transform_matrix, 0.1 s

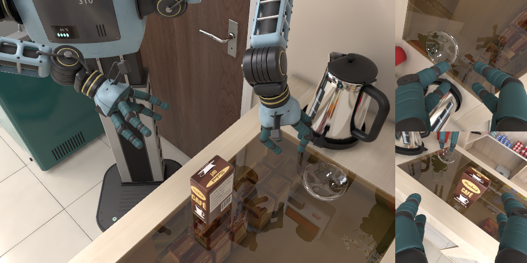R 399 197 194, 36 80 -49, 92 -21 33, 112, tips 19 -66 131, 19 66 131, -19 66 131, -19 -66 131. L 431 506 150, 8 34 -94, -20 -92 -35, 34, tips 19 25 131, 19 -25 131, -19 -25 131, -19 25 131. Camera 931 310 756, -67 -1 -75, 2 100 -3
right matrix: -0.162 0.919 0.360 0.399 0.567 -0.212 0.796 0.197 0.808 0.333 -0.487 0.194; gripper: 0.112; thumb: 0.019 -0.066 0.131; index: 0.019 0.066 0.131; middle: -0.019 0.066 0.131; ring: -0.019 -0.066 0.131
left matrix: 0.977 -0.199 0.078 0.431 -0.213 -0.916 0.339 0.506 0.004 -0.348 -0.938 0.150; gripper: 0.034; thumb: 0.019 0.025 0.131; index: 0.019 -0.025 0.131; middle: -0.019 -0.025 0.131; ring: -0.019 0.025 0.131

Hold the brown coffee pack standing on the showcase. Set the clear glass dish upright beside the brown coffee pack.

right matrix: -0.041 0.880 0.474 0.408 0.469 -0.402 0.786 0.216 0.882 0.255 -0.396 0.183
left matrix: 0.973 -0.211 0.093 0.434 -0.231 -0.901 0.368 0.514 0.006 -0.380 -0.925 0.139
